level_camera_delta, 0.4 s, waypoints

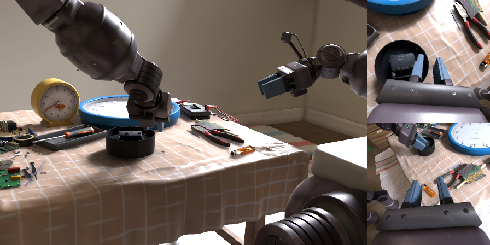R 217 197 1063, -90 42 -6, -7 0 100, 36. L -61 286 1017, 10 72 69, 99 1 -15, 25. Camera 812, 1 27 96, 100 -4 0

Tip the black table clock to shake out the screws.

R500500500 L501525499500500500493
